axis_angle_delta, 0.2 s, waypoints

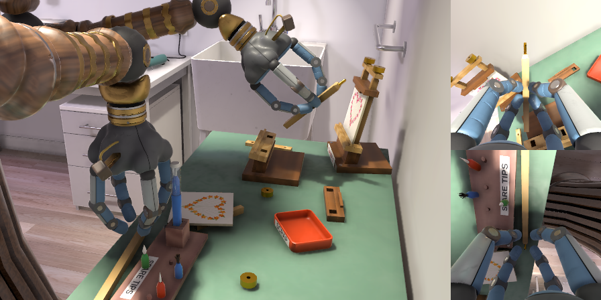R 342 -70 864, 0 0 -100, -65 76 0, 32, tips 0 -26 179, 26 0 179, 0 26 179, -26 0 179. L 652 214 1004, 77 -12 -63, 0 -98 18, 19, tips 0 19 178, 20 0 178, 0 -19 178, -20 0 178. Camera 555 -733 1283, -8 92 -39, 100 9 1

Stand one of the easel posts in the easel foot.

right position: 0.0 0.0 0.0; gripper: 3.2; index: 0.0 0.0 0.0; middle: 0.0 0.0 0.0; ring: 0.0 0.0 0.0
left position: -1.4 1.8 1.4; rotation: -0.67 -0.60 0.44 9.2; gripper: 0.4; thumb: 0.0 -0.7 -0.3; index: -1.1 0.3 -0.6; middle: 0.0 1.1 -0.6; ring: 1.0 -0.1 -0.5
